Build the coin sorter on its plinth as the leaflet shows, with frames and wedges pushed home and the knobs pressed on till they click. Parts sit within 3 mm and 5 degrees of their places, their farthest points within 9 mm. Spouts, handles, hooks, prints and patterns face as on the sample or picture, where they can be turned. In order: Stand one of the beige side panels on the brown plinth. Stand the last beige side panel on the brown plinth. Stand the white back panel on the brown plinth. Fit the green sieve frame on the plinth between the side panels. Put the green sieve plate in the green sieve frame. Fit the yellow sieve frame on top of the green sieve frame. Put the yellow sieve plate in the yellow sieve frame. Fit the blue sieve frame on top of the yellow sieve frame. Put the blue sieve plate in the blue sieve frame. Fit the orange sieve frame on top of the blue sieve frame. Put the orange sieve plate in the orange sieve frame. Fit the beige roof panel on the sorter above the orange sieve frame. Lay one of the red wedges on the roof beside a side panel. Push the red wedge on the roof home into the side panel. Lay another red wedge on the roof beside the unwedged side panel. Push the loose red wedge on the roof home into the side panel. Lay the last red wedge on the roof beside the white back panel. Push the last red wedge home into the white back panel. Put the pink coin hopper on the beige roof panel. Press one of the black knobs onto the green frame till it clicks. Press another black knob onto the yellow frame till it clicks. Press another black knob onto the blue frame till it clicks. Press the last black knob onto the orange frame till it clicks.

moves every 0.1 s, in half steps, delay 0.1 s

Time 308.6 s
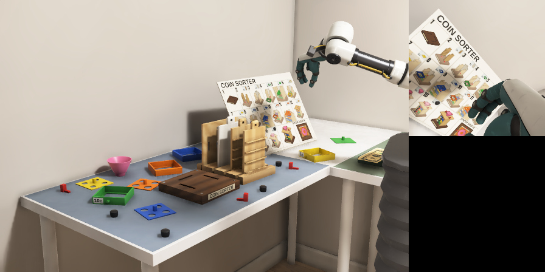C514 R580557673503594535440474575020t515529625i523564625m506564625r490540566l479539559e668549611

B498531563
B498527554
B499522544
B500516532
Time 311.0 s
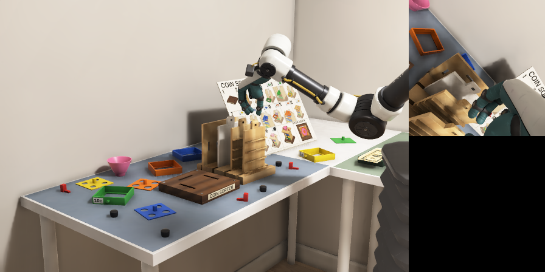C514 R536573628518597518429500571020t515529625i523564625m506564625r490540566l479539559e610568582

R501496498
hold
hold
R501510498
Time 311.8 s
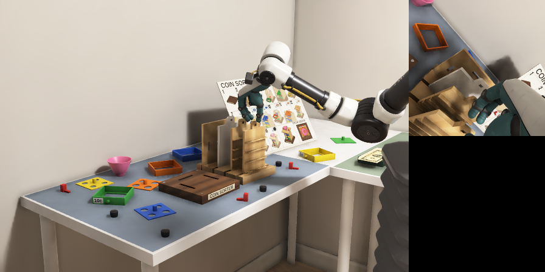C514 R536579628518597518429500571020t515529625i523564625m506564625r490540566l479539559e611570580

R501530496
R501526496
R501522498
R501514498
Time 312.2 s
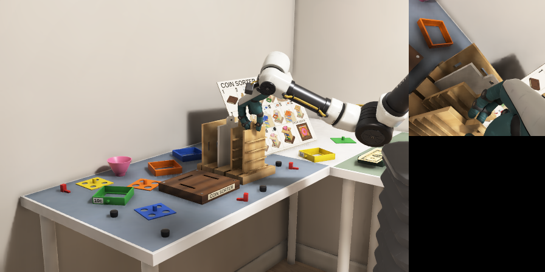C514 R536585628518597519429500571020t515529625i523564625m506564625r490540566l479539559e613572579

hold
R501496498
Rt500506500i500496500m500495500
hold
Rt500506500i500496500m500495500
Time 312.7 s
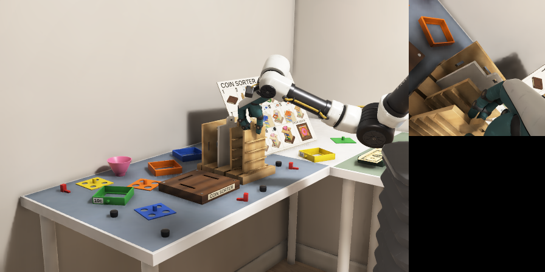C514 R536587628518597519429500571019t515530625i523564625m506564626r490540566l479539559e614573578

Rt500505500i500495500m500495500
Rt500505500m500495500
Rt500505500i500495500m500495500
Rt500500499i500495500m500500499
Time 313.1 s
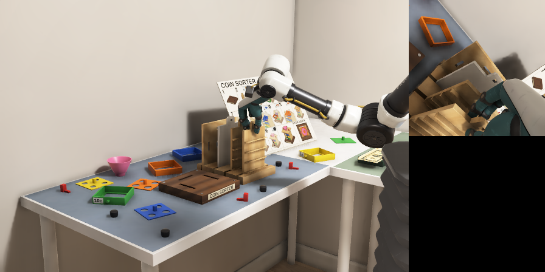C514 R536587628518597519429500571006t515537625i524558625m506558626r490540566l479539559e614573578

Rt500504499i500499500m500498499
Rt501509497i499498499m500496498r500500499l500500499
Rt501514496i499497498m500494498r500500497l500500497
Rt501514495i499495497m500493497
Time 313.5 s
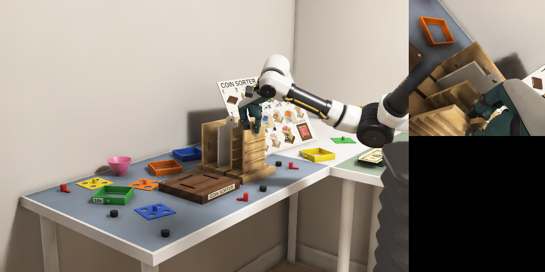C514 R536587628518597519429500571005t515537625i524557626m506557626r490540566l479539559e614573578

Rr500500497
Rr500500497l501501497
Rt501512496
Rr500500497
Rr500500497l500500498
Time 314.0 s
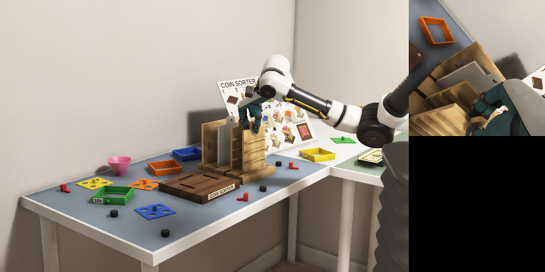C514 R536587628518597519429500571004t515538624i524557625m507556626r490540561l479540555e614573578

R501488498
R500474498i499495499r500501497l500500498
R500454498
R501436498
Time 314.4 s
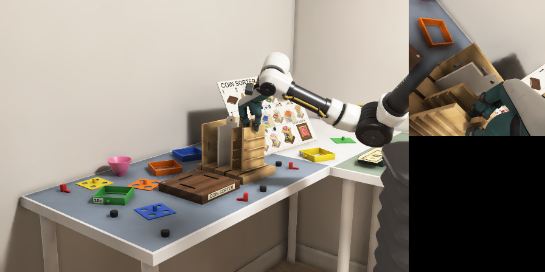C514 R536584628518597519429500571004t515538624i524557625m507556626r490540558l479540552e614572579

R502434493500496500500r500501499l500501499
R501450485500492500500
R499474471500484500500
R498488459500476500500m499493497r499501499l500501499
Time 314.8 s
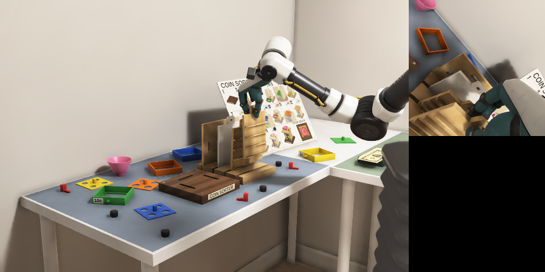C514 R536574626517597519426500568004t515538624i524557625m507556626r490541557l478541551e611569581

R497494451500468500500
R493496446500464500500
R489498447500462500500
R485498448500460500500
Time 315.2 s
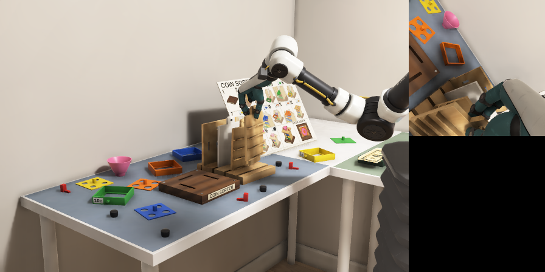C514 R535573617513596523413500549004t515538624i524557625m506556626r490542556l478542551e615569582

R480496451500460500500
R477496454500460500500
R473496455498462500500
R471496458498462500500
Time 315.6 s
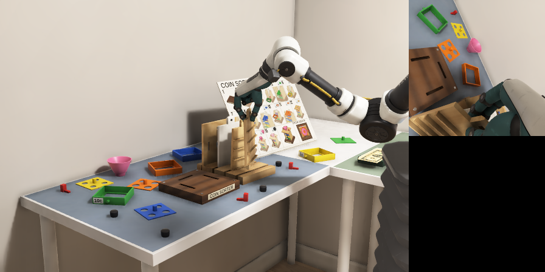C514 R530573608506596526403500523004t515538624i524557625m506556626r490542556l478542551e617570582

R468498460500460500500
R464496463500460500500
R461496464500462500500
R457496467500462500500
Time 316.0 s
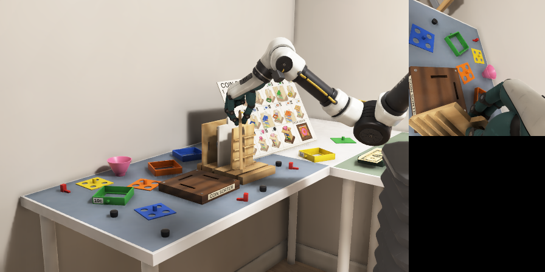C514 R523574600499596526400500496004t515538624i524557625m506556626r490542556l478542551e612571579

R456498470500462500500
R453498474498460500500
R449496475498460500500
R445496478500462502500
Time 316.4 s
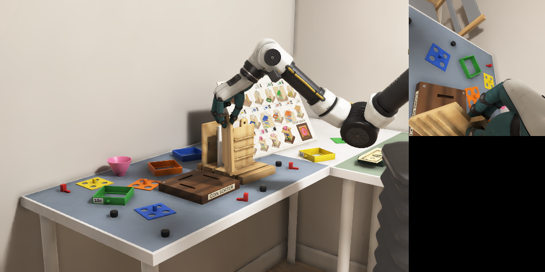C514 R513574595492597524405500468004t515538624i524557625m506556626r490542556l478542551e603572574

R442496479500462502500
R440496481500462500500
R437496484500462500500
R433496487500462502500
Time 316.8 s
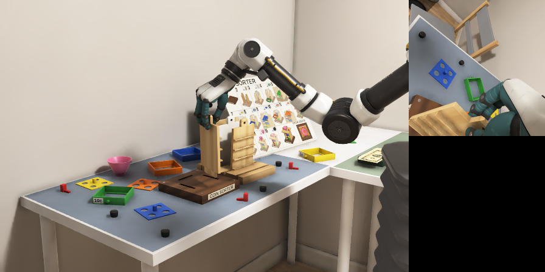C514 R500574591486597521417500444004t515538624i524557625m506556626r490542556l478542551e589567569

R436496491500464502500
R447498494500470502500
R464506494502480500500
R481516496502488500500
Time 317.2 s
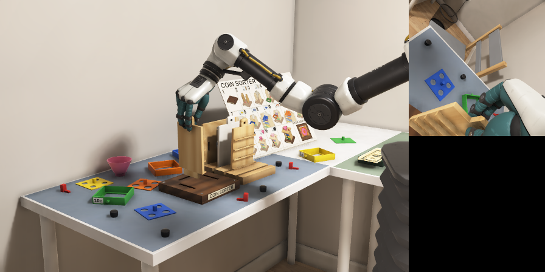C514 R487575590481597517432500426004t515538624i524557625m506556626r490542556l478542551e576557565

R493518496
hold
R503500497500500502500
hold
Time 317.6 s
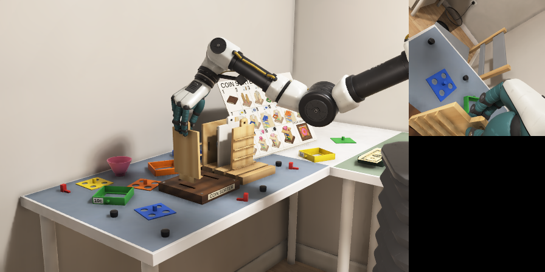C514 R485578590481597517435500424004t515538624i524557625m506556626r490542556l478542551e573555564

hold
hold
hold
hold
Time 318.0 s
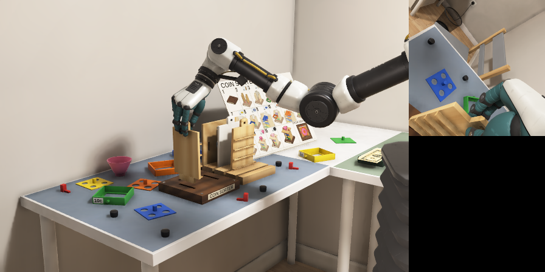C514 R486578589480597517435500424004t515538624i524557625m506556626r490542556l478542551e573556564

hold
hold
R504496499498498500500
R504498501498496500500
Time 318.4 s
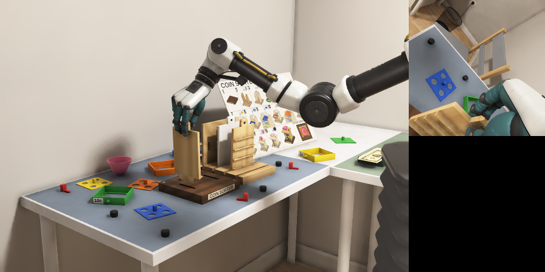C514 R486578590480597517435500424004t515538624i524557625m506556626r490542556l478542551e573556564

R504502501497494503500t500511496m500492496r500501500
R504504499497492503500
R504506499
R503506497
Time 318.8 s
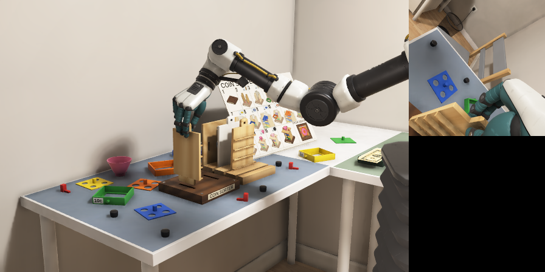C514 R486580590478597514439497421004t515538624i524557625m507556625r490543556l478542551e574555565

R503504497500498500500
hold
hold
hold
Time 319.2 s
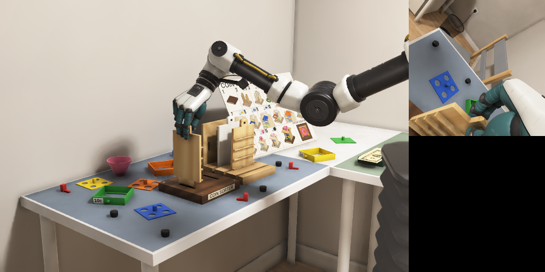C514 R486581590478597513440497420004t515538624i524557625m507556625r490543556l478542551e574555565

R501498498498502500500
R501500498498504500500
R501504498
R501504496
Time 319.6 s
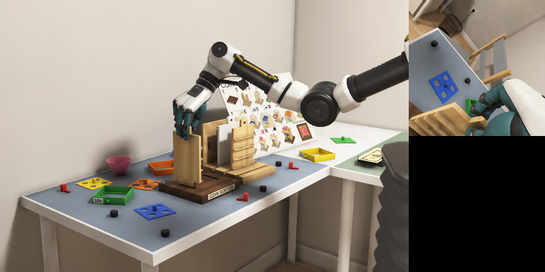C514 R486581590478597513438496421004t515538624i524557625m507556625r490543556l478542551e574556565

R501506496
R501506498
R501504498
hold
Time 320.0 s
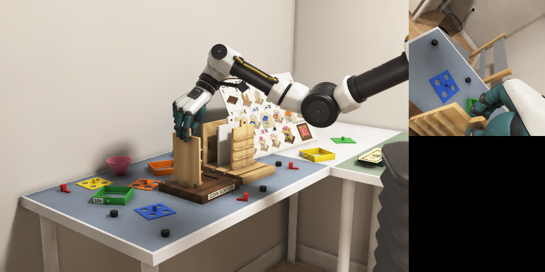C514 R486583590478597513438496422003t515538624i524556625m507556625r490543556l478542551e575556565

hold
R503510497t502523491i498490496m498488494r500500501l501500501
R503516497t505536481i496482492m498481489l501499502
R503522497t506543474i496479489m498478486l500500501
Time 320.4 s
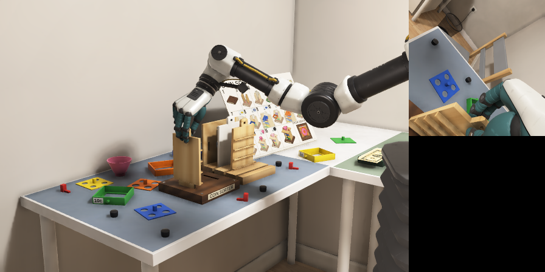C514 R486584590477597513438496422003t515538624i523556625m506555625r490543556l478542551e575556565

R503526497t507543474i496478489
R503530497500500500500t508542475r500500499
R504528499m499478486l500500499
R504514499i495480489
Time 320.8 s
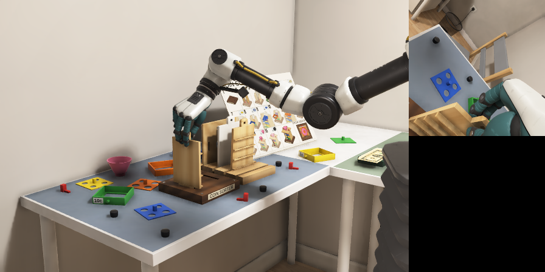C514 R486586590476596513438495422001t515539624i524555625m506555625r490543557l478542552e575557565

R503500497
R503498497
hold
hold
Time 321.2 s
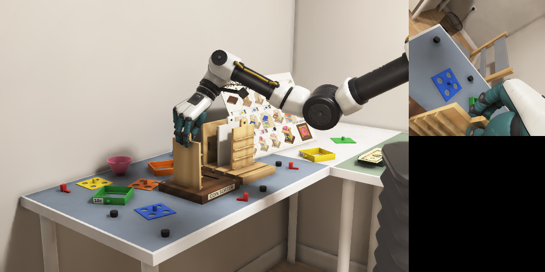C514 R486587590477596513438496422001t515539624i525555625m506555625r490543556l478542551e576558565

R503498497
R503496497t504534483i496484493m499483491
Rt501512496i498495498m500494497
Rt500499500i500501500m500501500
Rt500497500i500503500m501503500
Rt500495500i500505500m500505500
Rt500491500i500509500m500508500r500499502l501499504
